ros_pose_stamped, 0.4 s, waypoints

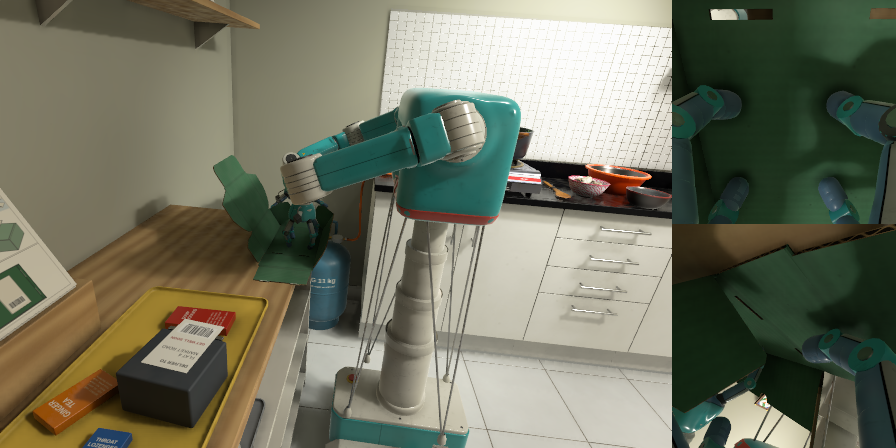R 427 -170 841, -30 73 -61, -95 -31 10, 126, tips 0 -99 105, 24 0 123, 0 99 106, -64 0 123. L 384 9 815, 0 0 -100, 68 73 0, 74, tips 0 43 123, 43 0 123, 0 -44 123, -44 0 123. Base. Camera 201 1055 1303, 7 -93 -37, -99 -10 7
right_pose: {position: {x: 0.4271, y: -0.1698, z: 0.8408}, orientation: {x: -0.712, y: 0.547, z: 0.383, w: 0.220}}
right_gripper: {position: 0.1261}
right_thumb: {thumb_x: 0.0000, thumb_y: -0.0986, thumb_z: 0.1050}
right_index: {index_x: 0.0245, index_y: 0.0000, index_z: 0.1229}
right_middle: {middle_x: 0.0000, middle_y: 0.0985, middle_z: 0.1063}
right_ring: {ring_x: -0.0644, ring_y: 0.0000, ring_z: 0.1227}
left_pose: {position: {x: 0.3837, y: 0.0087, z: 0.8151}, orientation: {x: -0.368, y: -0.930, z: 0.001, w: 0.002}}
left_gripper: {position: 0.0738}
left_thumb: {thumb_x: 0.0000, thumb_y: 0.0431, thumb_z: 0.1226}
left_index: {index_x: 0.0430, index_y: 0.0000, index_z: 0.1231}
left_middle: {middle_x: 0.0000, middle_y: -0.0441, middle_z: 0.1231}
left_ring: {ring_x: -0.0436, ring_y: 0.0000, ring_z: 0.1229}
base: {forward: 0.0000, left: 0.0000, turn_left: 0.000}

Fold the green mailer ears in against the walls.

right_pose: {position: {x: 0.4207, y: -0.1295, z: 0.8417}, orientation: {x: -0.714, y: 0.544, z: 0.379, w: 0.226}}
right_thumb: {thumb_x: 0.0000, thumb_y: -0.0992, thumb_z: 0.1044}
right_index: {index_x: 0.0253, index_y: 0.0000, index_z: 0.1237}
right_middle: {middle_x: 0.0000, middle_y: 0.0981, middle_z: 0.1056}
right_ring: {ring_x: -0.0651, ring_y: 0.0000, ring_z: 0.1230}
left_pose: {position: {x: 0.3822, y: 0.0104, z: 0.8038}, orientation: {x: -0.368, y: -0.930, z: -0.003, w: 0.001}}
left_gripper: {position: 0.0741}
left_index: {index_x: 0.0387, index_y: 0.0000, index_z: 0.1233}
left_middle: {middle_x: 0.0000, middle_y: -0.0436, middle_z: 0.1241}
left_ring: {ring_x: -0.0512, ring_y: 0.0000, ring_z: 0.1235}
base: {forward: 0.0000, left: 0.0000, turn_left: 0.001}
